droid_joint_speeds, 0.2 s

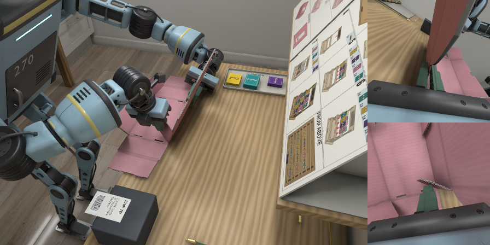R joints 98 31 -69 91 77 -81 -30, 575 -99 65, 15 30 -94, 99 -8 14, 0. L joints 96 17 -90 30 -13 82 -90, 624 78 40, -15 -97 -17, -94 10 31, 7. Torso joints 413. Base. Camera 838 -690 682, -22 69 -69, 96 27 -3

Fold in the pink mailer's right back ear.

[0.23, 0.10, 0.00, 0.33, -0.11, -0.33, 0.23, 1.00, -0.01, 0.03, 0.00, 0.08, -0.01, -0.06, 0.00, 1.00, 0.000, 0.000, 0.000, 0.00]
